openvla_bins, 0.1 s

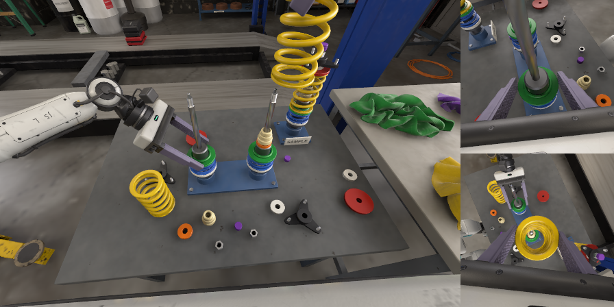R 115 -232 267, -37 41 83, 44 -71 55, 82. L -84 -2 529, 70 47 53, -7 79 -61, 83. Base. Head -3 52. Camera 1282, 0 -61 -79

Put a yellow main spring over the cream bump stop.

122 132 131 128 128 128 142 128 128 128 128 128 128 147 128 128 128 128 128
